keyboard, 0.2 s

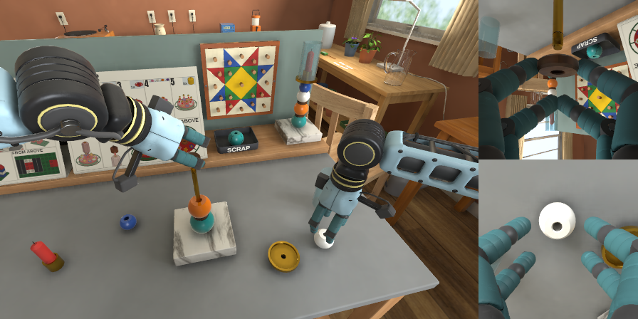R 204 431 312, 0 100 0, -68 0 -73, 46, tips 19 -31 131, 19 31 131, -19 31 131, -19 -31 131. L -86 242 340, 39 71 59, -84 0 55, 29, tips 18 22 130, 19 -23 131, -19 -6 126, -19 5 126. Base. Head -11 38. Camera 504, 0 62 79, 100 0 0

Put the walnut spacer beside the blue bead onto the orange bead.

R> d1 f18 L> f11 x14
